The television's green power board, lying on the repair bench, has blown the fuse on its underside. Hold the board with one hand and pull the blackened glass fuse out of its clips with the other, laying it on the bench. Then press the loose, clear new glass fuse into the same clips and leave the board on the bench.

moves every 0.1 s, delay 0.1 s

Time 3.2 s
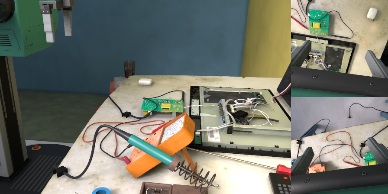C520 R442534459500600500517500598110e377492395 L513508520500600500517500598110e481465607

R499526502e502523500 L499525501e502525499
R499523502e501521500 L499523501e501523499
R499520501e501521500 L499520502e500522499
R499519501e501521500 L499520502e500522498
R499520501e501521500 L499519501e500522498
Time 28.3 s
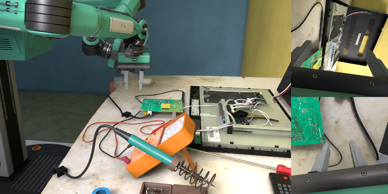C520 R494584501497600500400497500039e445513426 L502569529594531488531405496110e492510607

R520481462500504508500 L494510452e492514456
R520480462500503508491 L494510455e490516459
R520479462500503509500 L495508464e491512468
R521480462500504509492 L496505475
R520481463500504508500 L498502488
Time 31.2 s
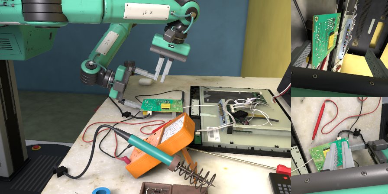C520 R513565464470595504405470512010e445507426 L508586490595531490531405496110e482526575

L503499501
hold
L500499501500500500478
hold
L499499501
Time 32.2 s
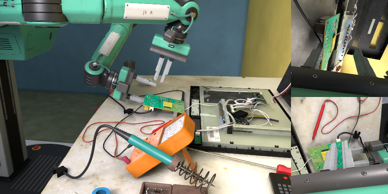C520 R513565464470595504405470512010e445507426 L510587490595530490530405496060e482526575

L499501501500500500472
L498501501
L498501501500500500488
hold
L499500501
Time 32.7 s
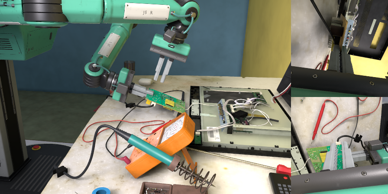C520 R513565464470595504405470512010e445507426 L510588490595531490531405496001e482527575

hold
hold
hold
L499489501502500499500
L499481501506501498500
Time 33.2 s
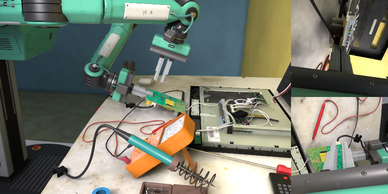C520 R513565464470595504405470512010e445507426 L509588490594531490531405496001e482527575

L499481501511503498500
L499486501516506498500e500480496
L500487501522508497500e499477495
L500486500527509497500e499485496
L499486500532510496500e499487497
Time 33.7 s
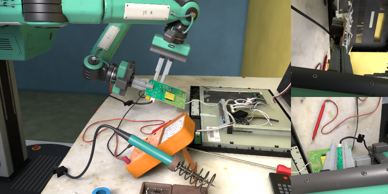C520 R513565464470595504406470512010e445507426 L510581490595531490527408472001e482518573

L499487501534511496500e500491499
R500498501 L499487500536512496500e499490498
L499490499538512496500e498492496
L499493498538512495500e498496496
L499496499538513495500e498496496
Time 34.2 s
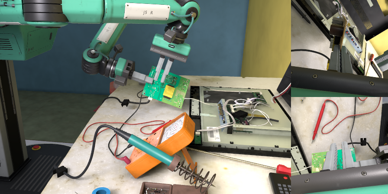C520 R513565464470595504405470512010e445508426 L509575490595531491510443419001e482512572

L499499499539513496500e499500498
L499501498538512496500e500507500
L499501498538512496500e500511499
L499501498539513496500e501509500
L498502499539513496500e499504498
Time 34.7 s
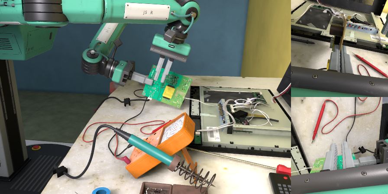C520 R513565464470595504405470512010e445507426 L509576488595530491488508401001e482513571

L499505499539513496500e499504497
Re502503502 L499507499538513496500e499511498
R499499502e503498504 L499509499538512496500e499518502
R501500510 L500511500538512496500e499518499
R504500520500499501500 L500512500536512496500e499518500
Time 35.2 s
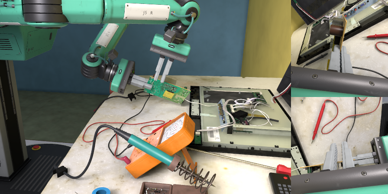C520 R513565464470595504406470512010e445507426 L509579487595531491471570435001e481517571

R507502531 L499512500533511496500e498515498
R509503539 L500511501529510496500e498513498
R509503542500499500500 L499509500523508497500e498511498
R508504540 L500507501517506498500e499506499
R505508534 L499504501512504499500
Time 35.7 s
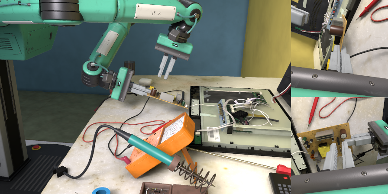C520 R518566479469595504406468511010e453508435 L509586487595530490469594489001e481524571

R501513525 L499502501508503499500
R496520515 L499500500504502499500
R493524508
R493521503
R494515501e501506500
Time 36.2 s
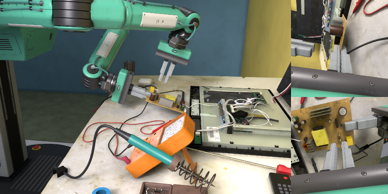C520 R518575491469595503406468510010e457513441 L509588487595530490470595503001e480524570

R496507501
hold
hold
L500498501501500499500
hold
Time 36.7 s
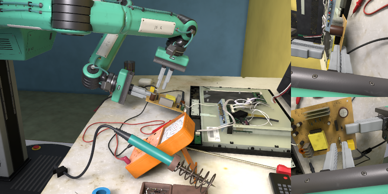C520 R517579491469595503406469510010e456514441 L509588487595530490470595502001e480524570

hold
hold
R498502502500497500500
R496505503499496500500
R495508503499497500500
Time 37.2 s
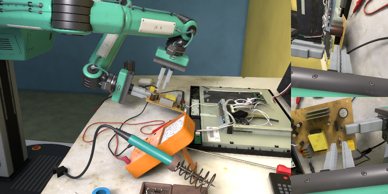C520 R517580491469595503405469509010e456514441 L509588487595530491470595503001e480524569

R496509502
R496509501
R496508501
R497506501
R498504501
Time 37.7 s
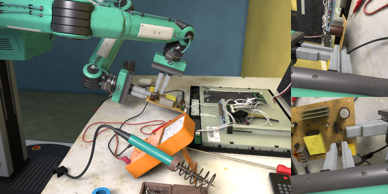C520 R515585491469595502405468507010e456517441 L509588487595530491470595503001e480524569

R498501501
hold
hold
R499499501500500500490
hold
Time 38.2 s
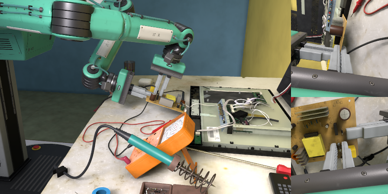C520 R514586491469595502405469507010e456517440 L509588487595530491470595503001e480524569

hold
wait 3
R500497501
R501495501
R501492501
R502490501
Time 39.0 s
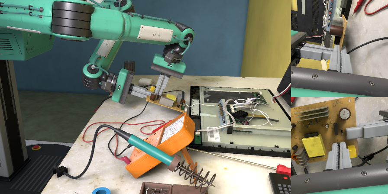C520 R515585491468595502405468507004e456517441 L509587487595530491470595503001e480523569

R503487501
R504484501
R504485501
R504486500
R503487500
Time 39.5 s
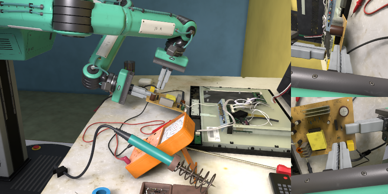C520 R517580491468595502405468506004e457515441 L509588487595530490470595503001e480524569

R502489501
R501493501
hold
hold
hold
R503500487499507497500e497497494
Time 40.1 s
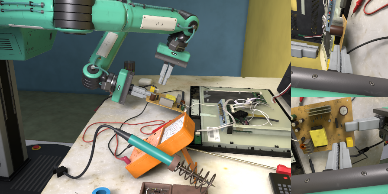C520 R518576491468595502405468506004e457513442 L509588487595530490470595503001e480524569

R507502471497515494500e489495483
R511503453496523490500
R513505445495527488500
R515504438494530487500
R515507439494531487500e477499473
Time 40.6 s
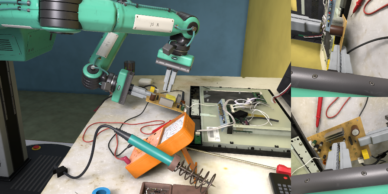C520 R522578474481598504408481535004e450512431 L509588487595530490470595503001e480524570

R512515448495526489500 L499499501
R509525460496520491500
R504539476497511495500
R501543490
R499536499e505518506
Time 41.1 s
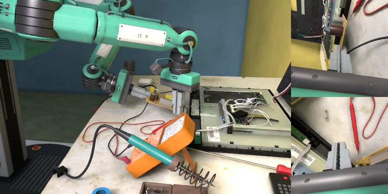C520 R528589450500600501429499570004e441516422 L509588487595530490470595503001e480524569

R499523501e505510506
R499512502
R499506502
hold
R499503501500500500510
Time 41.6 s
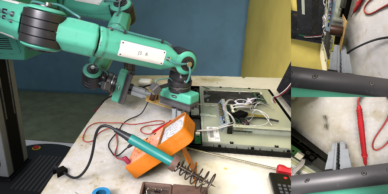C520 R528600449500600500429500570004e442521423 L509588487595530490470595503001e480523569

R499503501500500500508
R499501501
hold
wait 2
R498496502
R497490502501500501507
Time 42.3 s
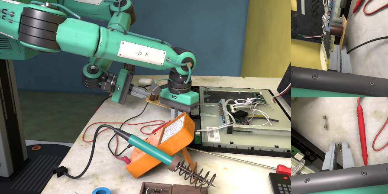C520 R528601449500600500429501570012e442521423 L509588487595530490470595503001e480524569

R489483500501503500500
R479480496500505500511
R473482488500507500500
R475487482500509500500
R491493476500509500500
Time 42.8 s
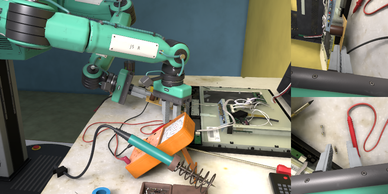C520 R521594447500600500433500575028e436517417 L509588487595530490470595503001e480523569

R507498474500507501500
R511503483
R505506493e505501505
R500504500
hold
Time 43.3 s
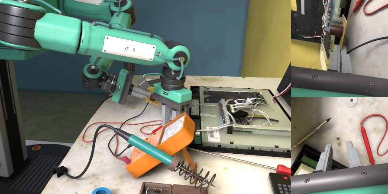C520 R521594437499600501441499581028e434517415 L509588487595530490470595503001e480524569

hold
hold
R499506500499500499490
R500513500
R500515500
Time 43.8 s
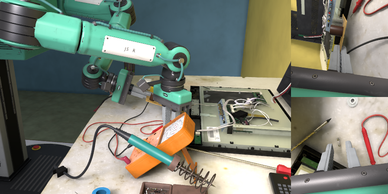C520 R521596437500600500441500581018e434518415 L509588487595530490470595503001e480524569

R500510501500499499500
R499505501
hold
hold
R499499500500500500482
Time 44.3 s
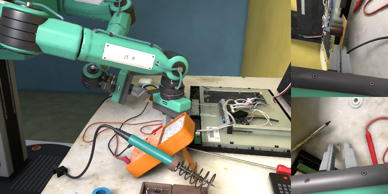C520 R521601437501600500440500580018e434520416 L509588487595530490470595503001e480523569

hold
hold
R499499501
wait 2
R500492501
R500482502
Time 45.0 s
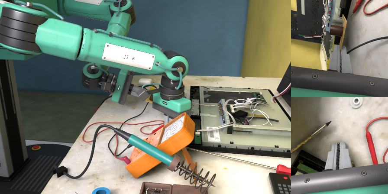C520 R521601437501600500440500580004e434520416 L509588487595530490470595503001e480524569

R500466505500498501500
R499456510501495502500e503481501
R498458523502489504500
R497468538503483506500
R496480552504479508500
